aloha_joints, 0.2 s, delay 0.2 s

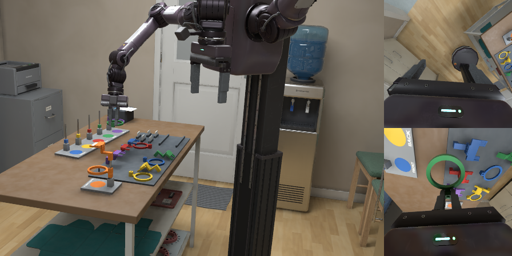R joints 32 92 -74 101 -35 9 40, 354 -427 161, 19 29 -94, -84 54 -1, 13. L joints -17 128 17 111 -71 31 128, 423 374 459, 0 0 -100, 0 -100 0, 110. Torso joints 925. Base. Camera 1001 1205 661, -52 -81 -28, -85 53 5
[-0.295, 2.228, 0.289, 1.943, -1.247, 0.548, 2.231, 1.00, 0.566, 1.598, -1.289, 1.766, -0.615, 0.160, 0.706, 0.12, 0.925, 0.000, 0.000, 0.000]

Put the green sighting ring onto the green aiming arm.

[-0.296, 2.228, 0.290, 1.943, -1.247, 0.548, 2.231, 1.00, 0.531, 1.718, -1.345, 1.749, -0.445, 0.179, 1.040, 0.00, 0.925, 0.000, 0.000, 0.000]
